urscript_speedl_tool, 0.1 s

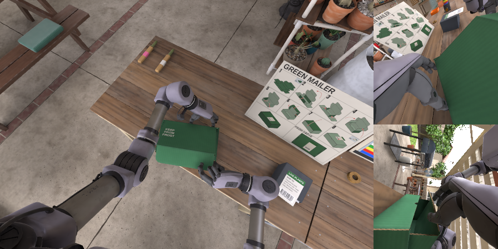R 76 684 96, -57 34 75, -82 -33 -48, 30, tips 16 25 124, 23 74 125, 5 66 125, -12 42 57, -28 40 52. L 72 742 294, -2 99 -14, -100 -1 7, 88, tips 14 5 124, 25 -98 125, 5 -99 126, -11 -40 66, -27 -38 59. Base. Camera 811, 0 93 36, 100 0 0

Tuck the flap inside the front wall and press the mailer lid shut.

speedl(in_tool([-0.057, -0.022, 0.023, -0.01, -0.47, -0.42]), a=5) # right
rq_move(184) # right
set_thumb([0.000, 0.000, 0.000]) # right
set_index([0.000, 0.000, 0.000]) # right
set_middle([0.000, -0.002, -0.011]) # right
set_ring([0.000, 0.000, 0.000]) # right
set_little([0.000, 0.000, 0.000]) # right
speedl(in_tool([0.000, 0.000, 0.000, 0.00, 0.00, 0.00]), a=5) # left
rq_move(20) # left
set_thumb([0.000, 0.000, 0.000]) # left
set_index([0.000, 0.000, 0.000]) # left
set_middle([0.000, 0.000, 0.000]) # left
set_ring([0.000, 0.000, 0.000]) # left
set_little([0.000, 0.000, 0.000]) # left
set_base([0.000, 0.000, 0.00])
